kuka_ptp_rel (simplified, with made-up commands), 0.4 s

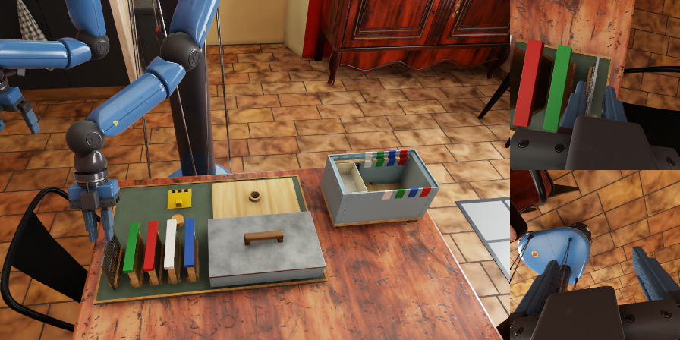R joints 29 -3 116 0 -113 -29, 364 -376 202, 0 0 -100, 0 -100 0, 94. L joints -28 34 51 -21 -62 46, 670 -20 160, 49 10 -87, 20 -98 0, 24. Torso joints 817. Base. Camera 1110 353 843, -71 -4 -70, -8 100 2

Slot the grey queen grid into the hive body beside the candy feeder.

L: PTP_REL {A1 0.04, A2 0.04, A3 -0.29, A4 -0.04, A5 0.24, A6 0.05}
